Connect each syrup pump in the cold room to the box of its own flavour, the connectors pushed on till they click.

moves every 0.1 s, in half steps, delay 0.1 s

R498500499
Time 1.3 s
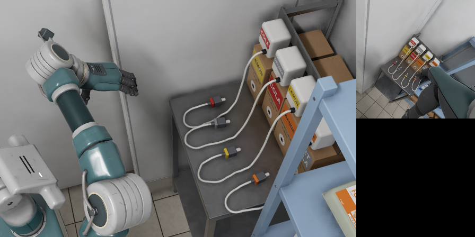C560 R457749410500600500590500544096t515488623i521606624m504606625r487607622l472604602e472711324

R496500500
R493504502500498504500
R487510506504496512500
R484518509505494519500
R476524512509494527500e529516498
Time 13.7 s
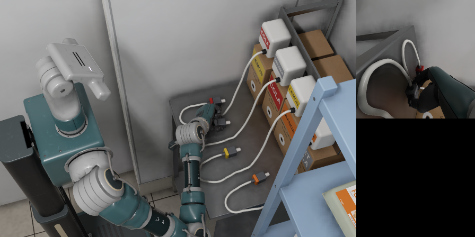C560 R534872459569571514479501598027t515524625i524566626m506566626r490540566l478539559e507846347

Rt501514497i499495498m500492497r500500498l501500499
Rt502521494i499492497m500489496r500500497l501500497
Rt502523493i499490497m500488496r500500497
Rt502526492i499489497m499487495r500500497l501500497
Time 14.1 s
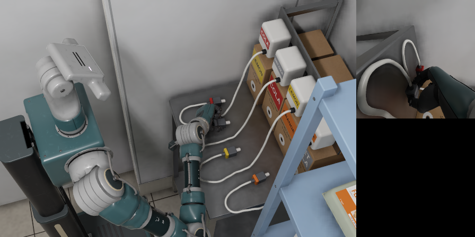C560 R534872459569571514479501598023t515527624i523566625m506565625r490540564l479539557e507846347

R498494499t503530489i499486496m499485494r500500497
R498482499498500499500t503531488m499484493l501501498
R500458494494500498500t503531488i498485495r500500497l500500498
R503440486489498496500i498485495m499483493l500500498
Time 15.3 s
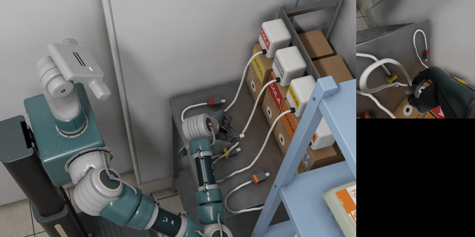C560 R543852433577563489476544586022t516528624i523565625m506564626r490541557l478541551e520827341

R536498428465498491500
R547504441467498491500
R558514460471498493500
R567524477475498492500
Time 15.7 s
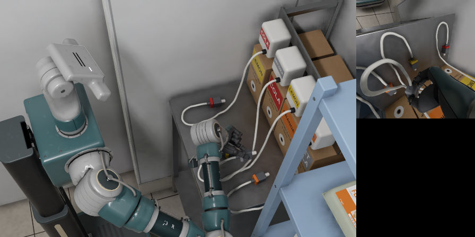C560 R552851418582553477478566572022t516528624i523565625m506564626r490542556l478541551e522820334

R569528488479498494500
R560526493482498495500
R544518498489498496500
R523510501493498497500
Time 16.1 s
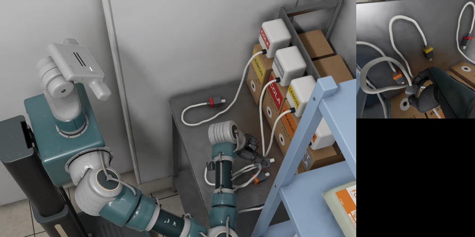C560 R567857415584546470480576561022t516528624i523565625m506564626r490542556l478541551e523818336

R508502501
R502500501
hold
hold
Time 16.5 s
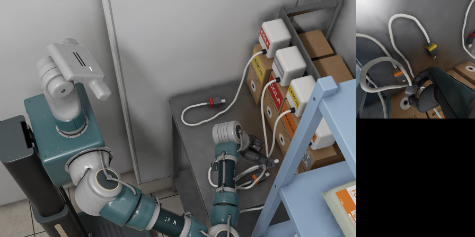C560 R569858414584545470480578559022t516528624i523565625m506564626r490542556l478541551e524818337

R507504494499500502500
R517510485
R528518477499500504500
R535522475499500504500
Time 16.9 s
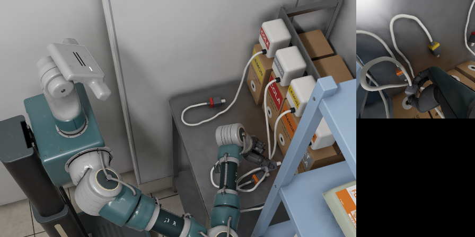C560 R572859412584546470479578559022t516528624i523565625m505564625r490542556l478541551e524818335

R539520483
R535514492499500502500
R526508499
R517504500
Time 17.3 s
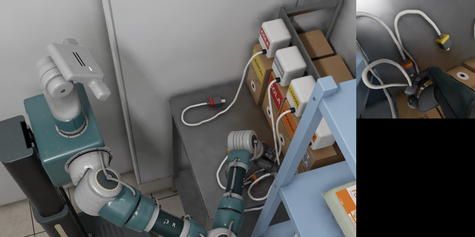C560 R579863410583547470477577559022t516527624i523565625m505563625r490542556l478541551e523818334

hold
hold
hold
R506502500e504492501
R514502503
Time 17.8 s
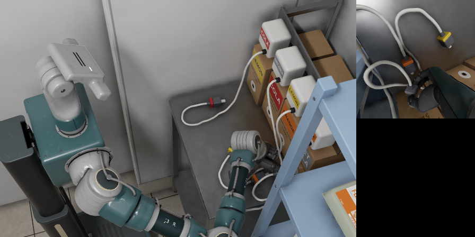C560 R581863410583547470477577559022t516527624i523565625m505563625r490542556l478541551e524818335

R518502505
R517502507
R519500505
R518498505
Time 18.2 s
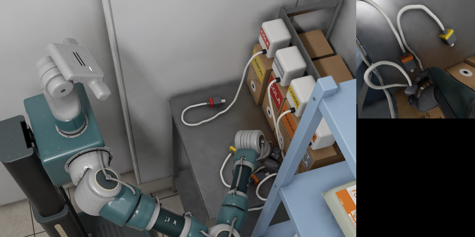C560 R584864410583547470477577559022t517527624i523565625m505563625r490542556l478541551e524817336

R516498502
hold
hold
hold
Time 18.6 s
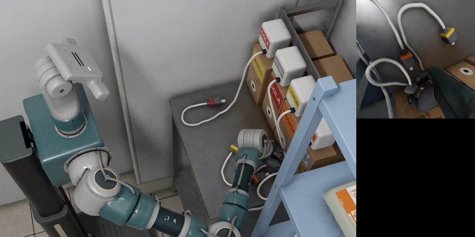C560 R586864411583548470477577559022t519527624i523566625m505563625r490542556l478541551e525817338

R511496498499496504500t501538483i498481494m500481492r500501500
R516492498496490509500t505553467i496471488m499473485
R520492497496488511500t506557460i495468485m499470482
R524492499496488511500t505557460
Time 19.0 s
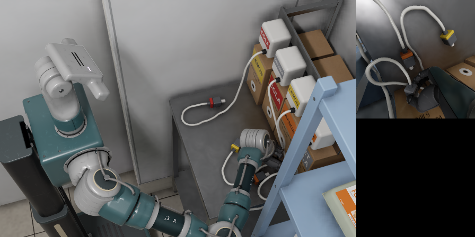C560 R586864411582551473472577557021t520528624i524566625m507563625r490542556l478541551e525816338

R526492499496488511500
R530490501496490509500i494466484m498469482
R530492501498494506500
R530494499497496501500
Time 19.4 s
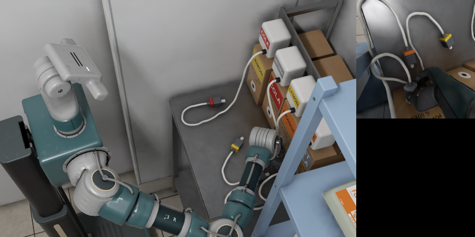C560 R587863411578559478458575552019t526531623i525568626m506562625r490543556l478541551e527813340

hold
hold
hold
R533494498501498498500
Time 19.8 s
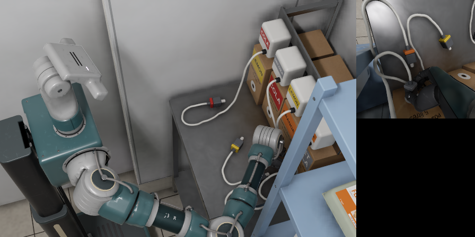C560 R588863412577560479456574551018t528532623i524569626m507562625r490543556l478541551e527813340

R537494499500496500500
R529494498498498499500
R529496498
hold
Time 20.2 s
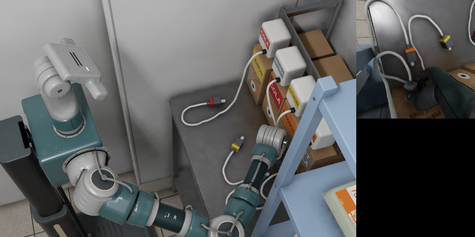C560 R589863412576562480453573549018t528532622i524569626m507562625r490543556l478541551e528812341

hold
R518498498500502496500
R508498497501500498500
R499498497
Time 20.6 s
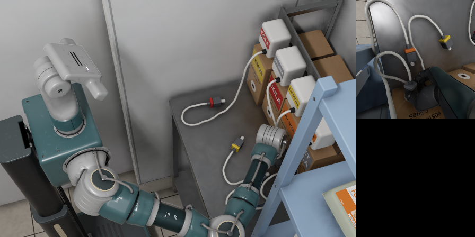C560 R589863412576562480453574549018t528532622i524568626m507562625r490543556l478541551e528812341

R490500498
R490500498498502499500
Rt499555461i495463483m498469481
hold
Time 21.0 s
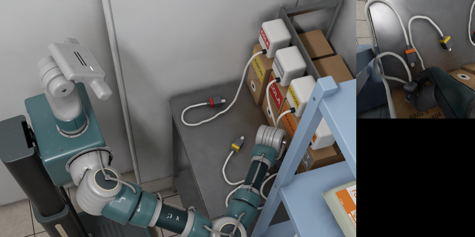C560 R588863412576562481453573549018t527531623i523568626m506561625r490543556l478541551e527812340

hold
R496498499500500500500t500555463i496465484
Rt498545476i497474490m499480489r500499502l500500501
Rt491513496i500495497m500501497r500498506l500499503
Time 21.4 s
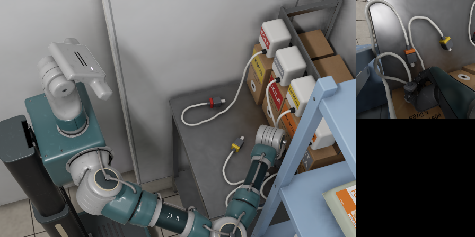C560 R588863412576562481453573549018t528530623i523567626m506560625r490543556l478541551e527812340

R496496499t490488501i502510499m500516500l500499505
R492492499t488484501i502512500m499518500r500499507l501499504
R486484503502500501500t487482500i502511500m499518501
R479470505504502500500t494491500i501507500m498512500r500499503l500500502
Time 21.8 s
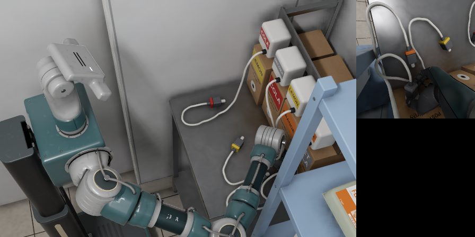C560 R587862411576562481453573549042t518519624i523577625m507575625r490540564l478540556e527812339

R466458506506504500500t499499500i501504500m498507500r500500502
R444454506511506500500m500499500r500500501l500500502
R424458507514508501500i500499500m501495500
R405468508521510502500i500497500
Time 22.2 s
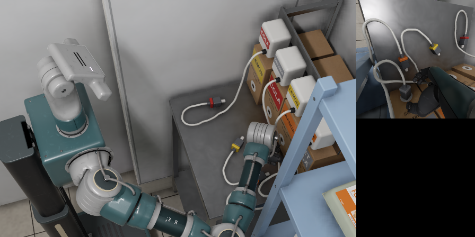C560 R579854412575563482455569556053t515515624i524582625m506583625r490540566l478540558e526811336

R391478511525512501500
R387486520527512502500l501499501
R393492533527514502500
R407496556527514502500
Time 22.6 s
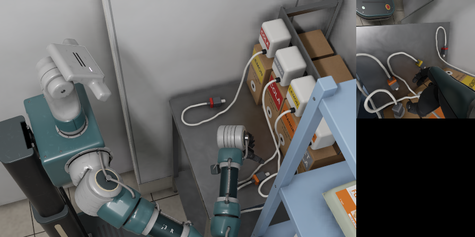C560 R557849416573567488459557571049t515515624i524579625m506579625r490540566l479539559e523813328

R422500579529514503500
R436502599531514503500
R443504613531514503500
R447504619531514503500
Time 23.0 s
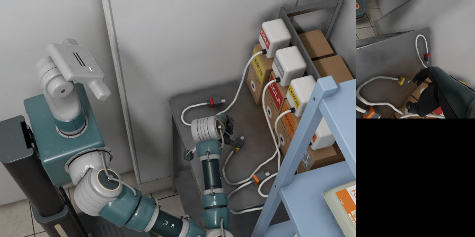C560 R541850434571570495467539586049t515515624i524579625m506579625r490540566l479539559e522822336

R447506619531514503500
R451508614530514501500e482544590
R455514609528514500500e476542585
R465526600525512501500
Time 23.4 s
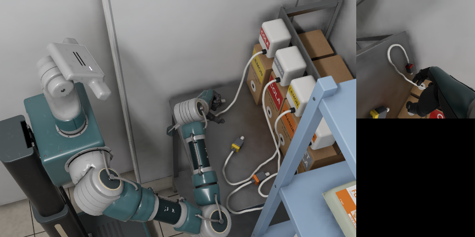C560 R531851459570571503476519595049t515515624i524579625m506579625r490540566l479539559e520832356

R475540587523510502500
R488546568517506500500
R497548552513504499500
R501538535509504499500
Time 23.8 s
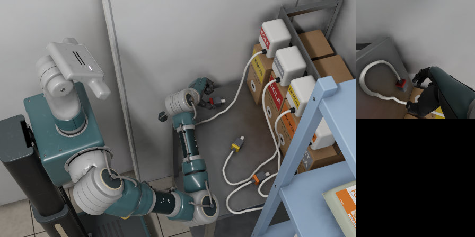C560 R527859476569571509482505598049t515515624i524579625m506579625r490540566l479539559e513840369

R500524522
R498510510503500499500
hold
hold
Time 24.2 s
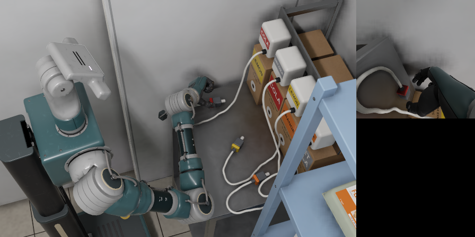C560 R527864480570571510484501599049t515515624i524579625m506579625r490540566l479539559e509843372

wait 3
R500500500
hold
hold
R498500499
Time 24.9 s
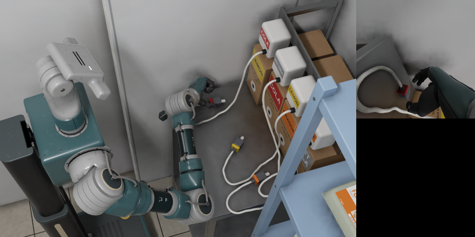C560 R527864480570571510484501599049t515515624i524579625m506579625r490540566l479539559e509844372

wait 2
R501508503t500505500i499495500m500495500
R507518505500498500500
R512528507i500495500
R515534506500498500500t500504500i500495500m500496500
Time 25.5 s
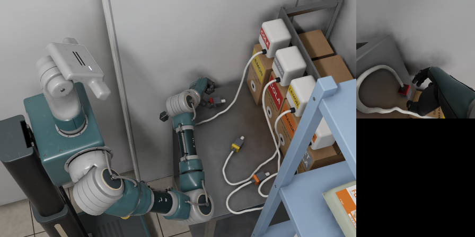C560 R528866480570571511483501599042t515518624i524575625m506575625r490540566l479539559e509844371

R511530504t500504500i500495500m500496500
R507522503t500504500i500495500m500496500
R501510503t500504500i500495500m500496500
Rt500504500i500495500m500496500
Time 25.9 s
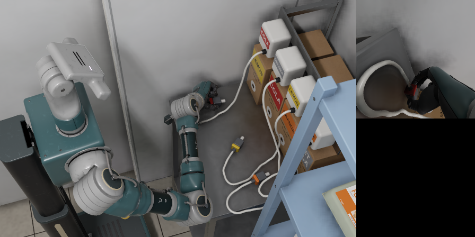C560 R531872481570571511482501598032t515523624i524569625m506571625r490540566l479539559e508845371

R497500501t500504500i500495500m500496500
Rt500505500i500495500m500496500
Rt500500499i500500499m500496500
Rt500505499i500497499m500499500
Rt501513497i499493498m500496498r500500498l500500498
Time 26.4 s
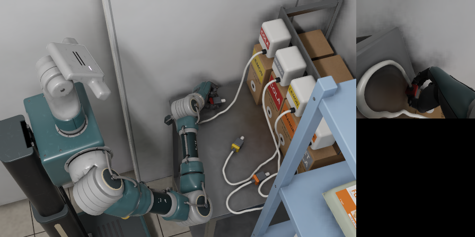C560 R531872481570571512482501598026t515525625i524565625m506565625r490540566l479539559e508845371

Rt501518495i499491498m500495497r500500497
Rt502517496m500494498l501500497
Rt502516496r500500497
R498498499t502518495i499490497m499492497r500500497l501501498
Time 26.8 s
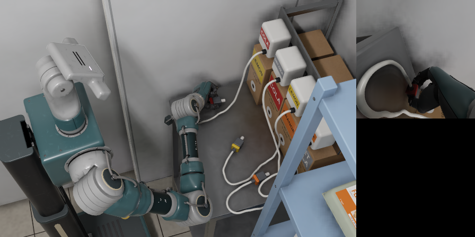C560 R531872481570571512482501598023t515527624i524565625m507566625r490540564l479539557e508845371

R498492499t503521493i498488496m499490496r500500497l500500498
R498482499498498499500t503522493r500500497l500500498
R500464494496498499500r500500497l500500498
R502450484494496498500l500501498
